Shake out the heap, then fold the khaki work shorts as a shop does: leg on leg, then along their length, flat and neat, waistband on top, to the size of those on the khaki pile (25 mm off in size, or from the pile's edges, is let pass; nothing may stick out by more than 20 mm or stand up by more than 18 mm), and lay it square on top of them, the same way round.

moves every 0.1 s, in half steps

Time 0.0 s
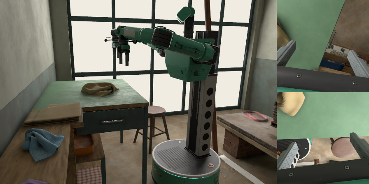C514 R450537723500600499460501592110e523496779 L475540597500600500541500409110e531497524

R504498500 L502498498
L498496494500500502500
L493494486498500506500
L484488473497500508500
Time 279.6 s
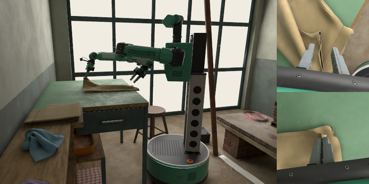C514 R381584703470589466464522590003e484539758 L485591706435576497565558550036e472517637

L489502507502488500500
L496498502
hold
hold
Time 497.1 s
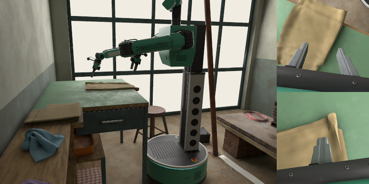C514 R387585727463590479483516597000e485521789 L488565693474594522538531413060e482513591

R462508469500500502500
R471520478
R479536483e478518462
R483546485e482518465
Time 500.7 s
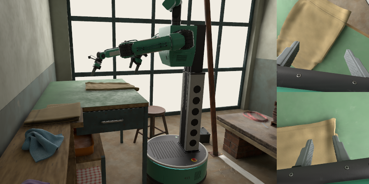C514 R388581732457587477468509594050e489519794 L487565693468592523546537419095e482515591

R519476491509476517540 L497498490510480507500
R525472488509476517535 L495498486510480507500
R529468488509474517500 L495498484509480509500
R531466486509474517500 L497498482509480509500
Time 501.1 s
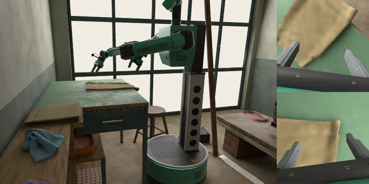C514 R393576730451583475451497587095e494517799 L486565690459588524555545429095e483517588

R533466486509474519500 L497496482509480509500
R535464484507474516500 L495496480509480509500
R537464482507474516500 L493498478509480509500
R537466482509476517500 L494498476509480509500
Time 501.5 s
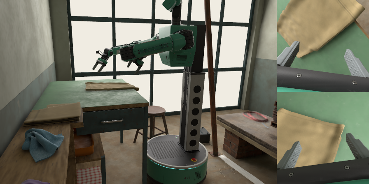C514 R400569727445578470436485576095e499515804 L485564686451584524562553442095e484520585

R539468481509476517500 L494498474510482507500
R541470481509474517500 L494498474510482507500
R541474479509474517500 L494498472507480509500
R541478479509474517500 L494496474507480509500
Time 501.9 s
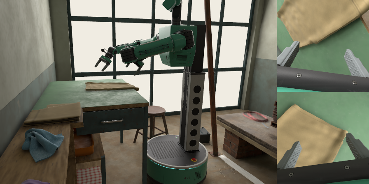C514 R409563723442573465426471561095e505513808 L483564681443579522566560454095e486522581

R539482481509476517500e517488513 L494498472509480509500
R539488479507476516500e515488511 L494498472509480509500
R540492475507474516500 L494498470509480509500
R544494473509474517500 L494496472510480507500e505500484
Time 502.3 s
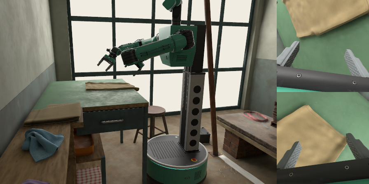C514 R417561718440568458421458545095e509510812 L481564675436574518568567469095e487525578

R548496469509474517500 L494498472510480507500e499482486
R552496465509474517500 L494498472509480509500e493464489
R557498462509474517500 L496498472509480509500e492462493
R559498460509476517500 L496496472509480509500e492462495
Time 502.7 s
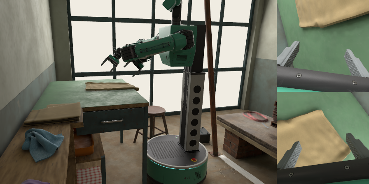C514 R427561711440564452420446527095e512510813 L480564669429569513567572484095e487520575

R561498458509476517500 L496498474508480507500e492466497
R561498456509474517500 L496498474508480507500e494470504
R561498454507474516500 L496498476510480507500e494468504
R561498456507474516500 L496496476509480509500e493468508
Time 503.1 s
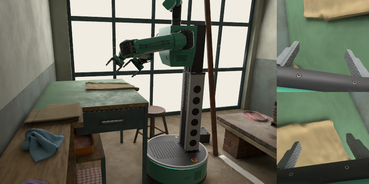C514 R440561702442560445425435509095e513511814 L478563664424565507565576498095e485513576

R559498458509474517500 L497496478509480509500e491466507
R557500460509474517500 L497498480510480507500e493468514
R551500461509474517500 L497498482508480507500e491470513
R546500465509474517500 L499498484507480509500e491472521
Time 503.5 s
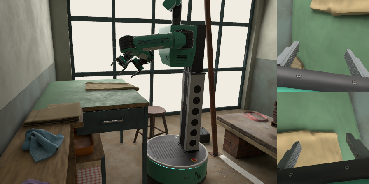C514 R451561694446557438434426490095e513513814 L477563660420560500560579513095e484506579

R540498471509476517500 L499496486509480509500e492474524
R534498476507476516500 L499498488510480507500e492472524
R525498480507474516500 L501498488510480507500e494474530
R517498487509476517500 L503498492508482507500e494478532
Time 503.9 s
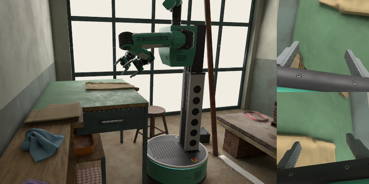C514 R457561689451555432446420474095e513513813 L476563658417556492552581527095e482501584

R509498493505486510500 L502496496506490506500e497484522
L502498498502496502500
hold
hold
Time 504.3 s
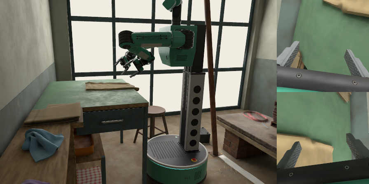C514 R457561689452554431450418471095e512512813 L476563657417555490550582529095e482499587

B499500499
L502498498 B491497489
R504498500 B478493473
B463489455
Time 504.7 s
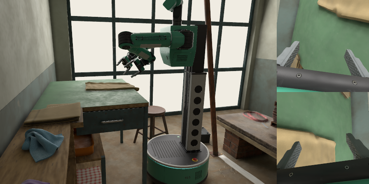C514 R463562698448555434448419473095e522512818 L480563665417555495552581527095e483499593

B453487444
B450486440
B454487444
B464490455
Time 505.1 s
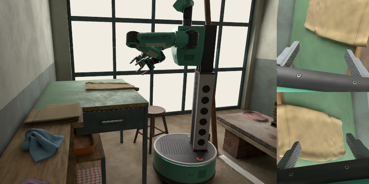C514 R491561728438554443445418483095e567512835 L503562693416554508555582517095e491499620

B478494473
hold
L494502496
hold
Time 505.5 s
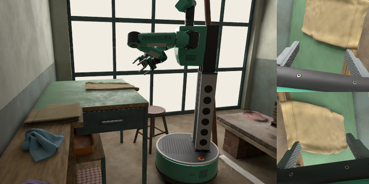C514 R494562731436554445444419484095e579513838 L505563695417555511556581516095e494498626

hold
hold
hold
hold
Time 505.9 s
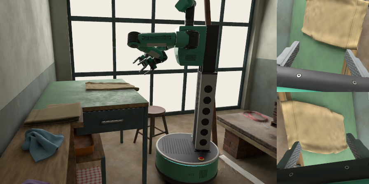C514 R496561732436554445444418484095e580512838 L506563696417555511556582516095e494499627

hold
hold
hold
hold
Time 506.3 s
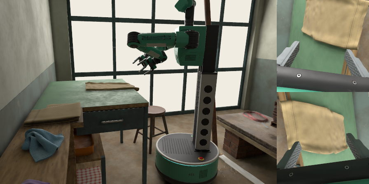C514 R495561732436554445444419484095e579512838 L506563696417555511556582516095e494499627

R502504498e498508500 L502504498e500506498
R502518498e498520500 L502518498e500520498
R502534498e498534500 L502534498e500534498
R500544498e498546500 L502544498e500546498
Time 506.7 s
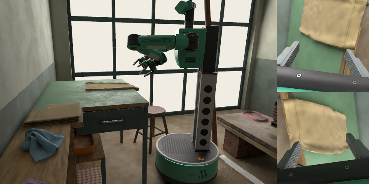C514 R495567732436554445444419484095e579516838 L506568696417555511556581516095e494503627

R500552498e498554498 L500554498e500552500
R502554496e498552498 L500556498e500552500
R502544496e498542500 L502544498e500544500
R502534498e498536500 L504534498e500536498
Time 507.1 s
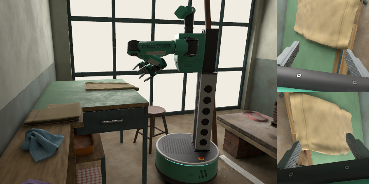C514 R495578732436554445444418484095e579527838 L506579696417555511556582516095e494513627

R502536498e498538500 L502536498e500538498
R502538498e498540500 L502538498e500538498
R502540498e498542500 L502540496e500542498
R502540498e498544500 L502540498e500542498
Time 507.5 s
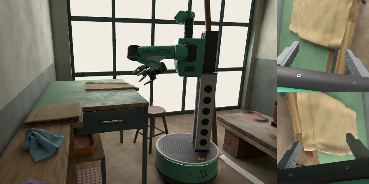C514 R495586732436554445444419484095e579535838 L506588696417555511556582516095e494521627

R502538498e498544500 L502538498e500542496
R502528498e500536500 L502528498e500534496
R502514498e500520500 L502514498e500520496
hold
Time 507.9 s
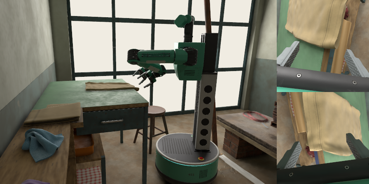C514 R495591732436554445444418484095e580542838 L506593696417555511556582516095e494529627

R502498498
hold
hold
R500506496 L498508500e500494506
R498516494 L496516504e501488514
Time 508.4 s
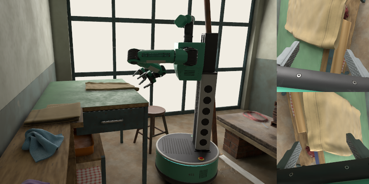C514 R495592731436554445444419484095e579543838 L505594696417555511556582516095e494528627

R497526492 L491526507e503484522
R495530490 L485530509e504476528
R493532489502498502500 L486534507500500502500e502476528
R491530491 L486530505e503492520
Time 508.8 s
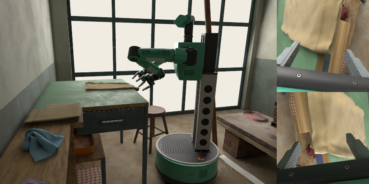C514 R493599730436554445445418484095e577547837 L502601698416554511555582516095e494524633

R489524491 L486524501e500502504
R487516491 L484516495
R483512491 L483512491
R480510493 L481510491
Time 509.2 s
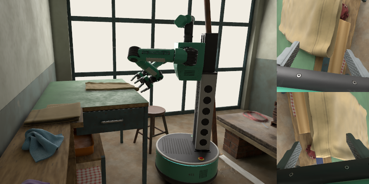C514 R489603728436554445445418484095e573550835 L498604698416554511555582516095e494525633

R478508493 L479508491
R478506493 L479506491
R475504490 L475504490
R473504490 L473504490
